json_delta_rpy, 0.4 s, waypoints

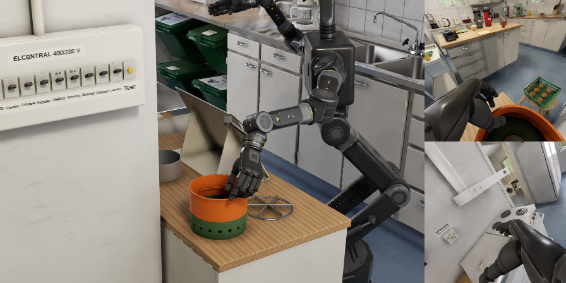R 449 -345 1264, 60 73 -33, 78 -62 5, 96, tips 15 -12 123, 21 106 124, 4 106 125, -13 107 122, -28 104 102. L 399 882 959, 48 13 -87, 26 -97 0, 35, tips 15 -18 126, 20 -79 128, 6 -55 117, -12 -58 116, -27 -63 108. Base. Camera 416 2568 1782, 2 -93 -37, -100 -3 1

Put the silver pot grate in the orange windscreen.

{"right": {"position": {"x": -0.4, "y": -0.5, "z": 0.0}, "rotation": {"roll": 0.1, "pitch": -0.1, "yaw": -0.1}}, "left": {"position": {"x": 0.1, "y": 0.1, "z": 0.0}, "rotation": {"roll": 0.4, "pitch": -0.3, "yaw": -0.4}, "grip": 0.73, "thumb": {"thumb_x": 0.0, "thumb_y": 30.0, "thumb_z": -3.0}, "index": {"index_x": -4.5, "index_y": -26.5, "index_z": -4.3}, "middle": {"middle_x": 0.1, "middle_y": 12.8, "middle_z": -39.8}, "ring": {"ring_x": 1.6, "ring_y": 18.0, "ring_z": -48.4}, "little": {"little_x": 5.0, "little_y": 24.9, "little_z": -46.7}}, "base": {"forward": 0.1, "left": -0.1, "turn_left": 0.0}}
